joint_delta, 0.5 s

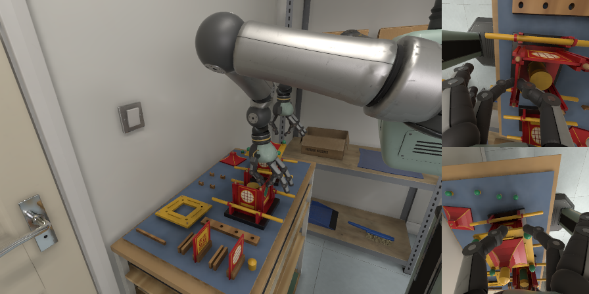R joints 120 59 -125 114 -75 9 -39, 472 -345 192, 1 0 -100, -100 0 -1, 26, tips 0 -23 145, 23 102 129, 0 21 147, -23 103 129. L joints 106 13 -116 111 -63 15 5, 409 28 139, -13 1 -99, 99 -1 -13, 0, tips 0 10 144, 23 -77 145, 0 -5 146, -23 -78 145. Torso joints 790. Base. Camera 188 670 556, 48 -79 -39, -86 -51 -5

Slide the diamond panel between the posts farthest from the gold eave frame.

R499499500499500501499499t500500500i500500500m500500500r500500500 L490498494494504490496500t500482490i500500500m500530481r500499500 B500500500
